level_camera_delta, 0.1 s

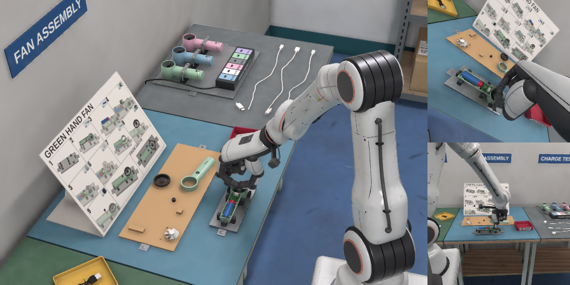R 43 1188 1218, 0 100 0, -94 0 34, 0, tips 24 57 155, 27 74 156, 9 64 89, -15 60 80, -31 59 72. Base. Camera 2018, -2 64 77, 100 2 0

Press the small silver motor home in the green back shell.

R500490497500500500500t503520489i503481489m500499501r500501499l501500500 B500500500
